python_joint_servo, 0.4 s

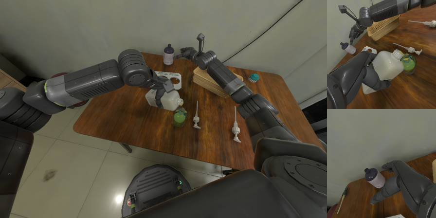R joints 61 46 -43 74 42 -31 97, 751 -332 119, 64 65 -42, 69 -72 -7, 96, tips 15 -12 123, 21 106 124, 4 107 125, -12 107 122, -28 104 102. L joints 91 11 -78 102 69 -68 38, 424 -136 121, -14 -5 -99, -57 82 4, 59, tips 18 -8 124, 20 -82 125, 4 -82 125, -13 -81 122, -28 -79 109. Torso joints 184. Base. Head -17 48. Camera 148 -26 502, 51 -20 -84, -30 -95 5
right.servo_j([1.058, 0.797, -0.757, 1.288, 0.727, -0.537, 1.702])
right.gripper.move(0.096)
right.move_thumb(0.015, -0.012, 0.123)
right.move_index(0.021, 0.106, 0.124)
right.move_middle(0.004, 0.107, 0.125)
right.move_ring(-0.012, 0.107, 0.122)
right.move_little(-0.028, 0.104, 0.102)
left.servo_j([1.581, 0.193, -1.370, 1.782, 1.210, -1.192, 0.667])
left.gripper.move(0.059)
left.move_thumb(0.018, -0.008, 0.124)
left.move_index(0.020, -0.082, 0.125)
left.move_middle(0.004, -0.082, 0.125)
left.move_ring(-0.013, -0.081, 0.122)
left.move_little(-0.028, -0.079, 0.109)
torso.move(0.184)
base.move(0.000, 0.000, 0.000)
head.move(-0.304, 0.837)

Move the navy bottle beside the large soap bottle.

right.servo_j([1.076, 0.706, -0.723, 1.167, 0.510, -0.530, 1.789])
right.move_middle(0.004, 0.106, 0.125)
right.move_ring(-0.013, 0.107, 0.122)
left.servo_j([1.581, 0.192, -1.371, 1.781, 1.209, -1.193, 0.668])
left.gripper.move(0.045)
left.move_thumb(0.018, -0.049, 0.115)
left.move_index(0.020, -0.059, 0.121)
left.move_middle(0.004, -0.070, 0.123)
left.move_ring(-0.013, -0.077, 0.121)
left.move_little(-0.027, -0.077, 0.109)
